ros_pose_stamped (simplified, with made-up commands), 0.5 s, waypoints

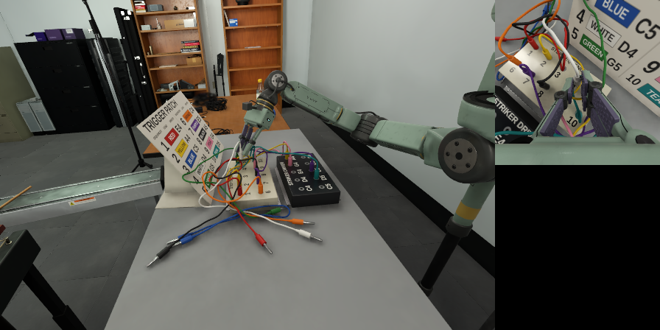R 766 -185 111, 37 52 -77, 82 -57 1, 13. Base. Camera 578 495 447, 22 -84 -49, -97 -22 -6
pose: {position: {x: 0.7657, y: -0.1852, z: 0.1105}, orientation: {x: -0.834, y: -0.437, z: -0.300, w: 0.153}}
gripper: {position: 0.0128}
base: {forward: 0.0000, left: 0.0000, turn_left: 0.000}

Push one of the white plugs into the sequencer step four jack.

pose: {position: {x: 0.7766, y: -0.1751, z: 0.1110}, orientation: {x: -0.834, y: -0.437, z: -0.301, w: 0.152}}
gripper: {position: 0.0000}
base: {forward: -0.0001, left: 0.0001, turn_left: 0.000}
